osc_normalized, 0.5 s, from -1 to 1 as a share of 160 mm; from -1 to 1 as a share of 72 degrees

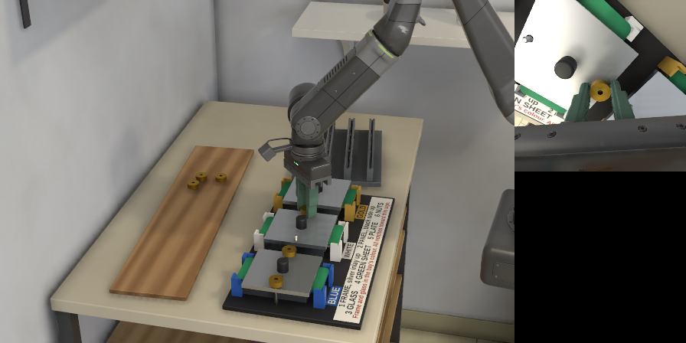R 526 106 68, 0 0 -100, 76 -64 0, 26. Base. Camera 17 1526 948, 35 -81 -47, -92 -39 -2

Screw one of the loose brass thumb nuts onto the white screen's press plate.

[0.003, 0.000, 0.005, 0.000, 0.000, -0.183, 0.26, 0.000, 0.000, 0.000]
